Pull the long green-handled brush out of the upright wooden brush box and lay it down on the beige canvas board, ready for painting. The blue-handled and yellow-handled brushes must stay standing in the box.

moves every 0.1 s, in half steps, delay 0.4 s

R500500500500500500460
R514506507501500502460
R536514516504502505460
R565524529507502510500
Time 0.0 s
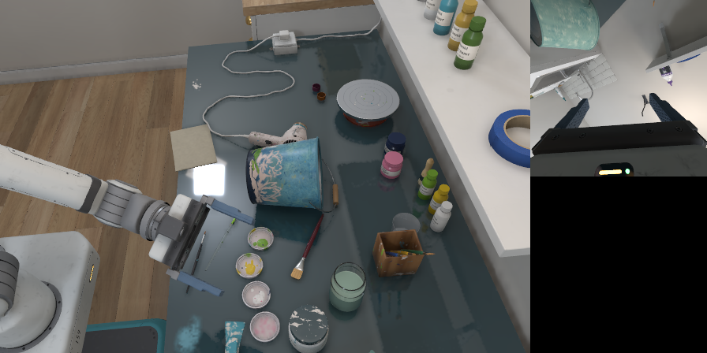C550 R481644331590507458542461582110e362576339

R583532536510504515460
R592540540512504516461
R596544543513504518500
R596546543513504518500
R596546543514504520500
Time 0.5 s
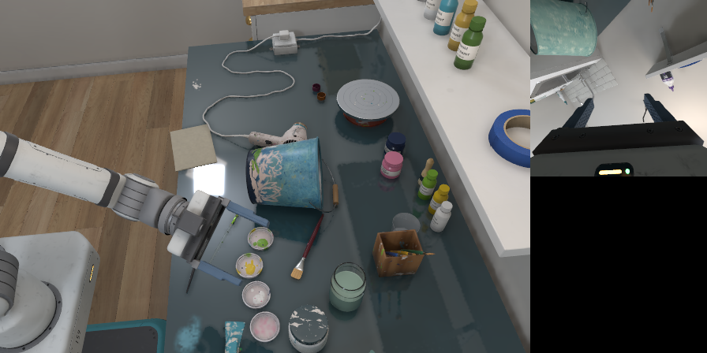C550 R490647335589513457544461581087e369577341

R594548544514504520500
R594550544514504520500
R592552545513504518500
R593554542513504518500
R593554542513504518500
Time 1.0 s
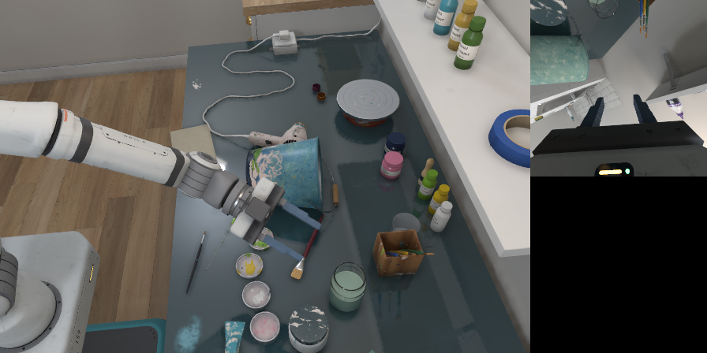C550 R514659346584532455554460574053e390584349

R590554541515504517500
R589556542515504517500
R589558542513504518500
R585556539512504516500
R579552536511502515500
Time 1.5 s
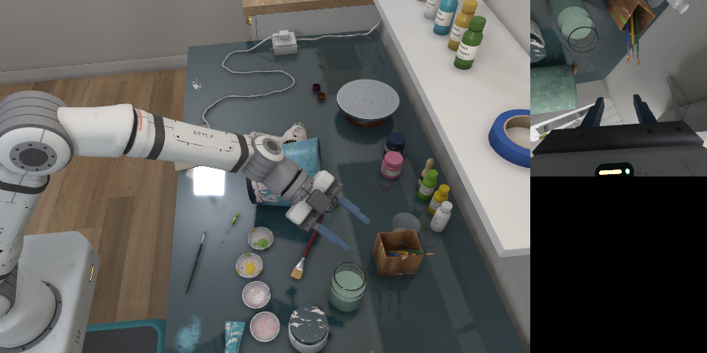C550 R537672357575550457564462567053e412597356

R566542528507502510500
R555534523504500505500
R536522516503500501500
R517508508
hold
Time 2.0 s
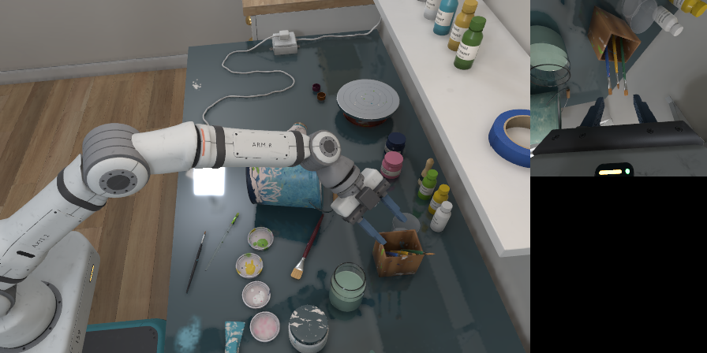C550 R557687368565565460571466561053e432619362

hold
hold
R508510494498500501460
R517520490
R524528484
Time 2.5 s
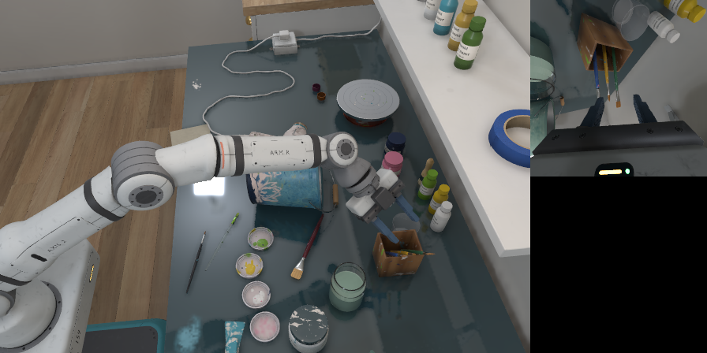C550 R563691370564566461572466560053e439632365

R523524487501500502500
R519518489
R515518490
R515516490
R514514491
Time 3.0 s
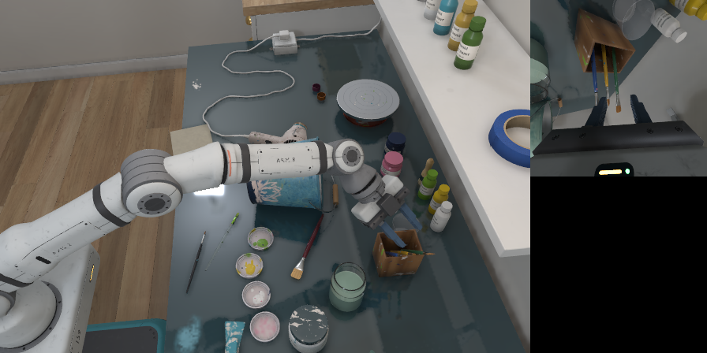C550 R567695368563566460572467560038e441637364

R513516490
R512516488
R512514488
R513516490
R512512492
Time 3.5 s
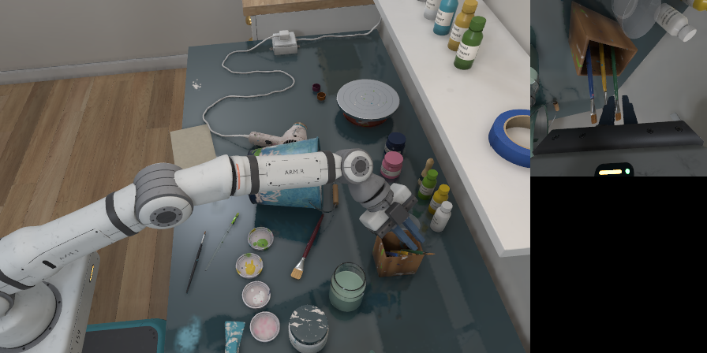C550 R571699366563567461573467560013e445645363

R510510493
R509506496
R505506497
hold
hold
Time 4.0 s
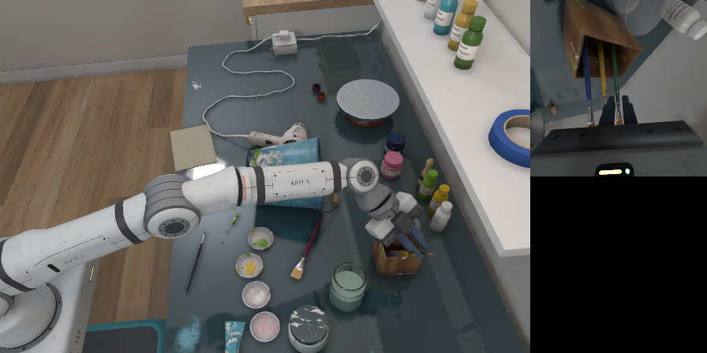C550 R574703363563567461573467560013e447652362

hold
R500500500500500500488
hold
hold
hold
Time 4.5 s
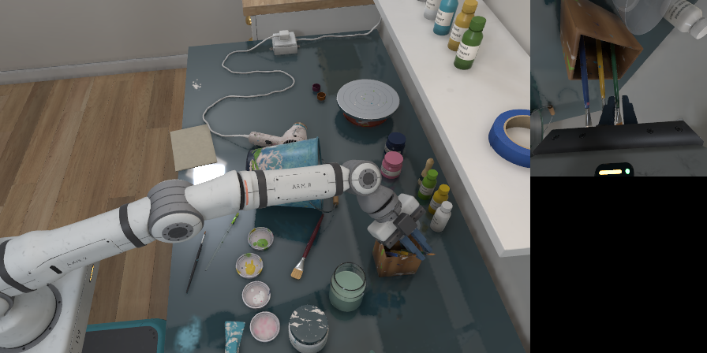C550 R575704363563567461573467560012e448655362

hold
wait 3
R495480494
R492460488
R487438482
R483434482
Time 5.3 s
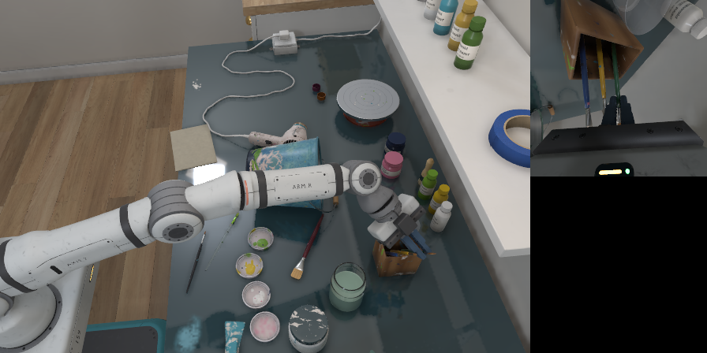C550 R575704363563567460573467560007e448656362

R478426482500502500500
R471420485502502499500
R456416496506504499500
R442414508511508499500
R424420523517512499500
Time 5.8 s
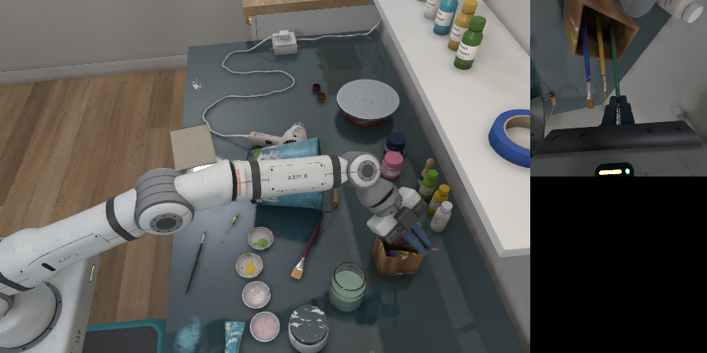C550 R572692360563567461573467560006e446645360

R415432536524514500500
R406446549529514500500
R402458560529516502500
R401472567530516503500
R403482570531516505500
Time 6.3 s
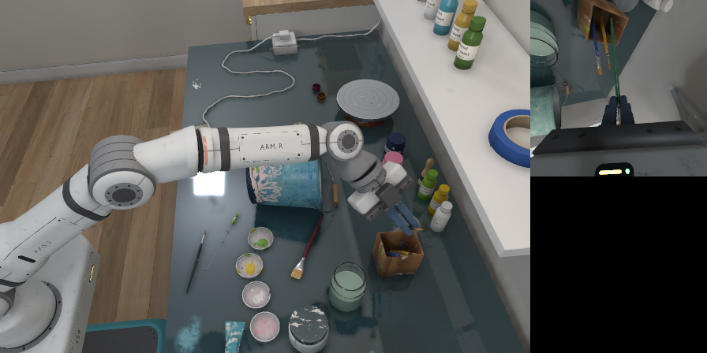C550 R559672361562569463576461552006e435622358

R402490573532514507500
R403496575533514509500
R404502577532512511500
R404506578533512513500
R404512583533512513500
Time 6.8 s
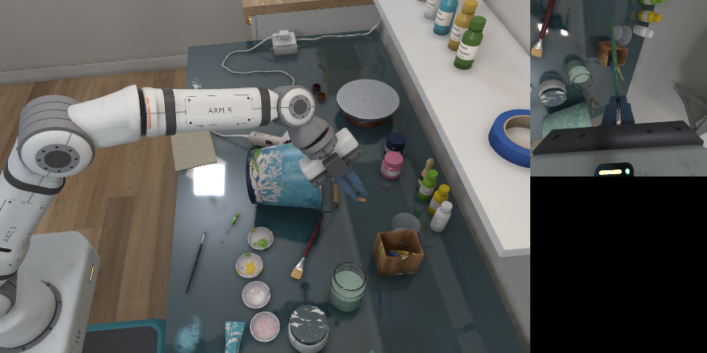C550 R535664376556578474582451531006e417602359

R404516583532514516500
R407520584531512519500
R409522583531512519500
R408526581529514519500
R406528582528514522500
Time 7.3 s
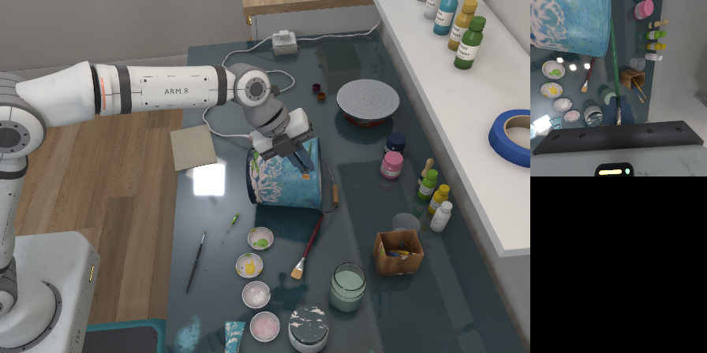C550 R510665395547588491588454508006e402592360

R409532583526514523500
R411534582526514523500
R412540581525514524500
R413542579522512523500
R415546578517512521500
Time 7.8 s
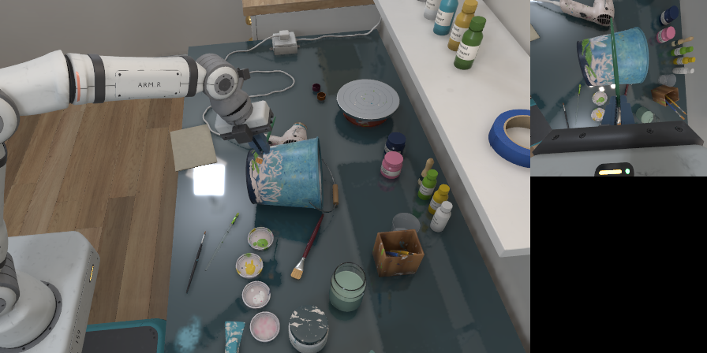C550 R487671414531595509595470488006e393587361

R419550576513512518500
R420554573510510515500
R422560570508506512500
R426562568505504506500
R428568567
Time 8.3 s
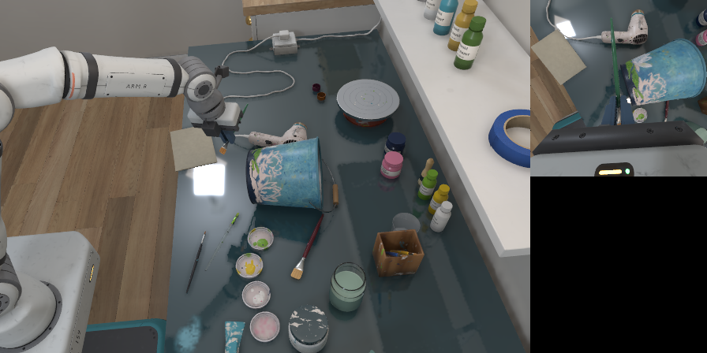C550 R465681434515596523596491473006e389587365

R431572564
R433576560501500502500
R438580556
R443584553
R450582548
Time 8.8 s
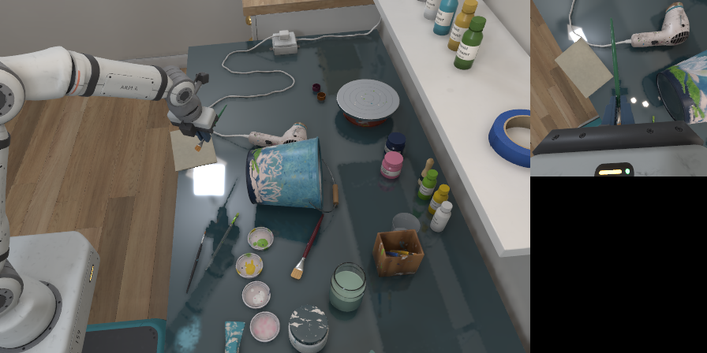C550 R446697451510596526595499468006e388590375

R455578541
R463568533
R469562528
R474552521
R481542516
